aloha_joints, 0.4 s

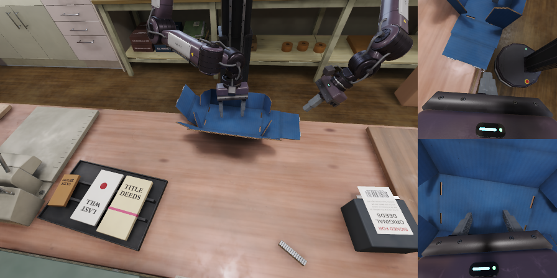R joints 7 18 -39 101 -69 -78 111, 362 -57 822, 19 0 -98, -2 -100 0, 70. L joints 11 59 -37 95 -61 1 10, 369 229 833, 0 -56 -83, -100 -1 0, 0. Torso joints 831. Base. Camera 908 -124 1390, -60 -4 -80, 3 100 -7
[0.185, 1.034, -0.654, 1.654, -1.062, 0.022, 0.176, 0.00, 0.121, 0.322, -0.686, 1.756, -1.196, -1.356, 1.931, 0.63, 0.831, 0.000, 0.000, 0.000]

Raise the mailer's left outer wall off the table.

[0.186, 1.033, -0.655, 1.651, -1.062, 0.023, 0.174, 0.00, 0.224, 0.402, -0.786, 1.695, -1.068, -1.226, 1.812, 0.63, 0.831, 0.000, 0.000, 0.000]
